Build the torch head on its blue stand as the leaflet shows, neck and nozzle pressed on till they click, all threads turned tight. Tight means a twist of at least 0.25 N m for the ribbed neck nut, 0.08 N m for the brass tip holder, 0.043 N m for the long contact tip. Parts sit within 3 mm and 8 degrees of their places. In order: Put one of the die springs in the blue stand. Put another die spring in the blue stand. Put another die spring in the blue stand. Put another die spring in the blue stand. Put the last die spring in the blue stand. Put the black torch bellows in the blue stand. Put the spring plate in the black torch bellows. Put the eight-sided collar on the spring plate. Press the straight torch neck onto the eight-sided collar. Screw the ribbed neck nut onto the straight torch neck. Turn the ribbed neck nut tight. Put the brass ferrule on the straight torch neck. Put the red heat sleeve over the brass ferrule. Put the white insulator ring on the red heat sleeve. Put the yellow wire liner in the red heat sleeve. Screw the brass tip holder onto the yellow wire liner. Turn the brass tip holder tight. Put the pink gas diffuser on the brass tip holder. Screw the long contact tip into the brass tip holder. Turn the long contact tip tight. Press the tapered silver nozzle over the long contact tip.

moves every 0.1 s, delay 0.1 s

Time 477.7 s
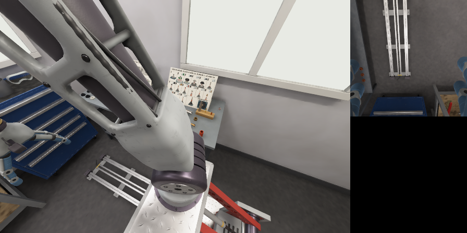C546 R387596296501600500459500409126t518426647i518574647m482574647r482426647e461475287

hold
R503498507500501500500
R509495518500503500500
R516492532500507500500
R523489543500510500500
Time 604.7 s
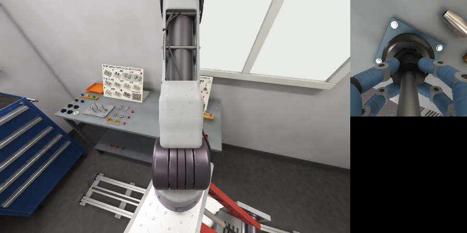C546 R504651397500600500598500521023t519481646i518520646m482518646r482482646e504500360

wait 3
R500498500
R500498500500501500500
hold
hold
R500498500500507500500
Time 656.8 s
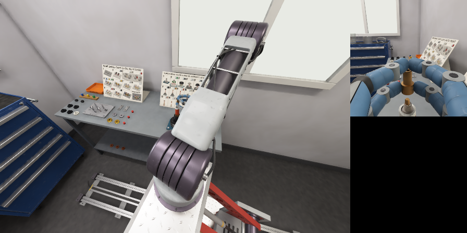C546 R506617397407492537537500593000t519494646i518507646m482513647r482483647e556527362

hold
R499500500500500500500
hold
R500500500
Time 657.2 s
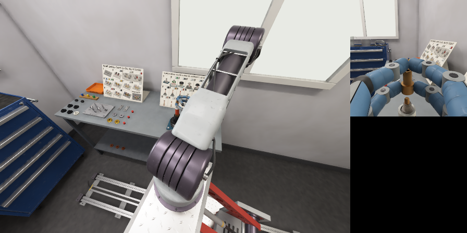C546 R506618397408489537538499593000t519494646i518507646m482513647r482483647e557530364

R500503499
R500506499
R500508499
R501508500
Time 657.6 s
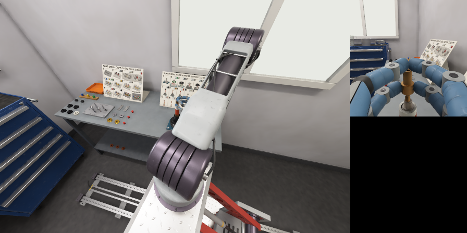C546 R506620397408490537538499593000t519494646i518507646m482513647r482483647e557531364

R500507500
R500505500
hold
R500501500
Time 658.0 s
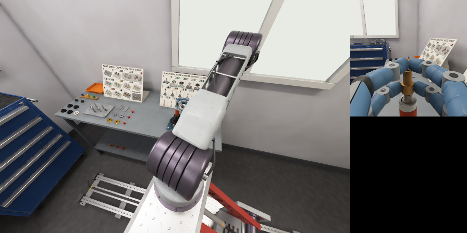C546 R506622397408490537538499593000t519494646i518507646m482513647r482483647e558534365

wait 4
R501501500
R501502500
R500504500
R500505500
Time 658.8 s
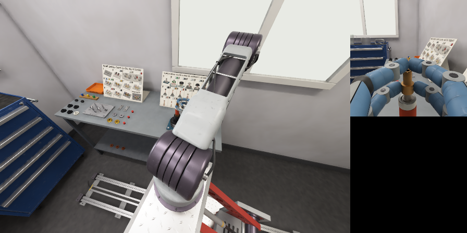C546 R506623397408490537538499593000t519494646i518507646m482513647r482483647e558535365

R500506501
hold
hold
R500500500
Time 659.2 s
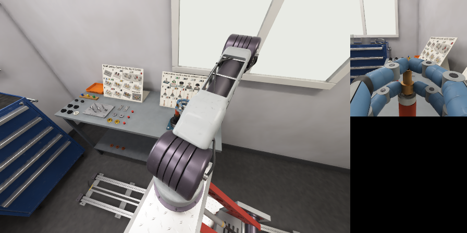C546 R506625397408489537538499593000t519494646i518507646m482513647r482483647e558536365

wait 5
Rt500501499i500498499m500495498r500506498
R500500500499500501500t500493500i500505500m500502499r500500499
R500499500t500484501i500516501m500510500r500493500
R500497500t500481501i500520501m500513500r500490500
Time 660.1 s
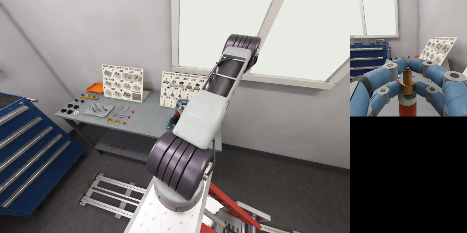C546 R506624397408489538538501593010t519486646i518512646m482516646r482481647e558536365

R500487500m500512500r500491500
R500477500502500499500
R499472500505498495500t500498500m500503500
R499474501508495491500
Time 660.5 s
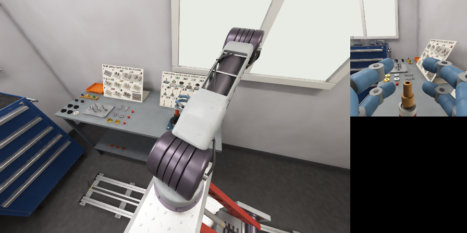C546 R506618397408490537538498593037t519473647i518527647m482527646r482473647e557532364

R500482501511492487500
R500490501514490485500
R500494501516489483500
R499495502517489483500
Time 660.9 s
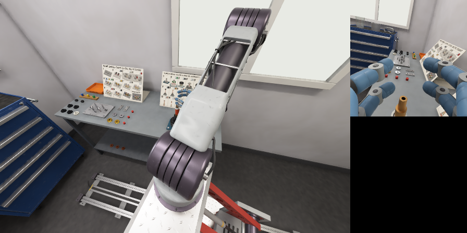C546 R506612397403503525524476594039t519473647i518528647m482528647r482472647e553519360

R499494501516488483500
R499495501516488484500
R499495501516487484500
R499496502516487484500
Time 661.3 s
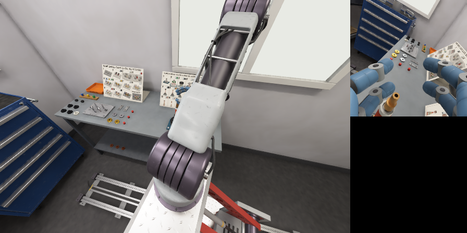C546 R505610397403522511499451587039t519473647i518528647m482528647r482472647e547511356

R498495501516487484500
R498496501515486485500
R497496501515485485500
R497497502515484486500
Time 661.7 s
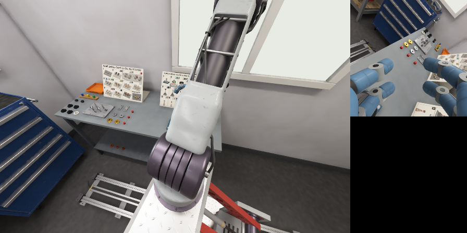C546 R505609397409542499470436571039t519473647i518528647m482528647r482472647e540503353

R497496501515484486500
R496498501515484486500
R496498501515483487500
R496499501515482487500
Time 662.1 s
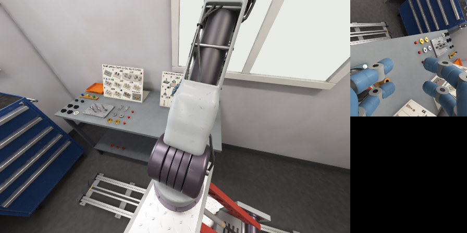C546 R504608398421560491443432546039t519473647i518528647m482528647r482472647e532496350

R496499501515481487500
R496500500514480487500
R496501501514479488500
R496500501514479489500
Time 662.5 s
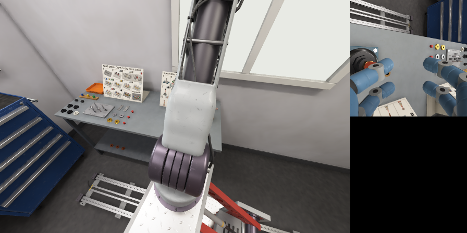C546 R503609398437576485422438512039t519473647i518528647m482528647r482472647e524491347

R496501501513478489500
R496501500513478488500
R495501500513477489500
R496501500512476489500
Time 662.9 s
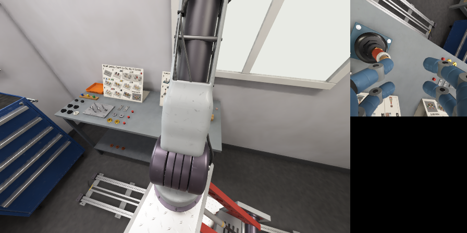C546 R502610398458589484416455470039t519473647i518528647m482528647r482472647e515486343

R496502501512475490500
R496502500511475490500
R496502500511474490500
R496503500511473490500
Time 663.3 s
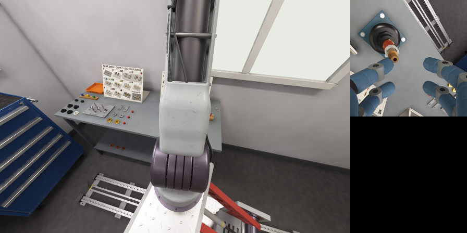C546 R501611398477596487429474434039t519473647i518528647m482528647r482472647e509483339

R496503500510472491500
R496504499509472491500
R497505500509473491500
R498505499508475492500
